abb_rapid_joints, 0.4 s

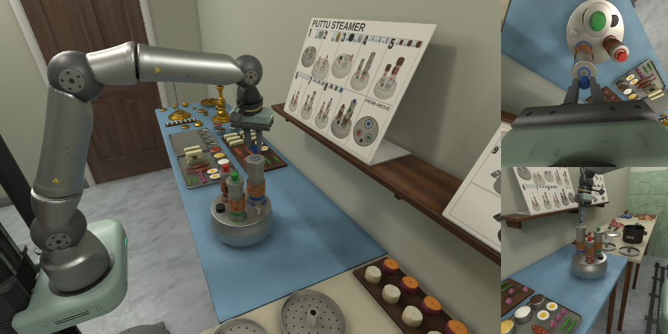R joints -7 18 -12 82 12 74 -56, 579 15 1146, 11 13 -99, -76 65 0, 20. Torso joints 492. Base. Camera 320 -647 1510, 30 80 -52, 93 -37 -4
MoveAbsJ [-7.1,18.4,-11.5,82.0,11.9,74.4,-56.1], vmax, fine, tool0;
g_MoveTo 20.2;
Set_torso [492.5];
Set_base [0.0,0.0,0.0];

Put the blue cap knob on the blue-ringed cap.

MoveAbsJ [-7.1,18.5,-11.5,82.8,12.0,73.4,-56.3], vmax, fine, tool0;
g_MoveTo 0.0;
Set_base [0.0,-0.2,0.0];
